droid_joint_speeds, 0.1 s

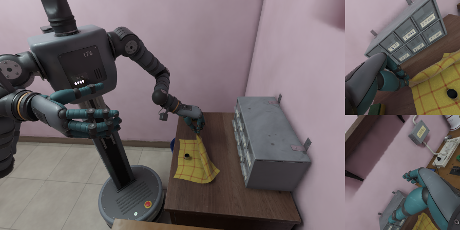R joints 29 33 -8 139 -124 64 -80, 416 -34 444, 14 98 -10, 98 -15 -10, 96, tips 15 -12 123, 21 106 124, 4 106 125, -13 107 122, -28 104 102. L joints -14 40 -19 132 -20 -93 81, 345 304 99, 17 18 -97, -65 -72 -25, 0, tips 15 -38 126, 23 -49 125, 7 -50 126, -10 -43 56, -22 -42 51. Torso joints 746. Camera 764 -106 642, -65 44 -61, 61 79 -8

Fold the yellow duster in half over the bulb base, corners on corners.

[-0.02, 0.00, 0.00, 0.00, 0.00, -0.02, -0.01, 0.00, 0.000, 0.000, 0.000, 0.000, 0.000, 0.000, 0.000, 0.000, 0.000, 0.000, 0.000, 0.000, 0.000, 0.000, 0.000, -0.37, -0.11, -0.50, -0.09, -0.87, 0.09, 0.38, 1.00, 0.000, 0.000, 0.000, 0.000, 0.000, 0.000, 0.000, 0.000, 0.000, 0.000, 0.000, 0.000, 0.000, 0.000, 0.000, 0.005]
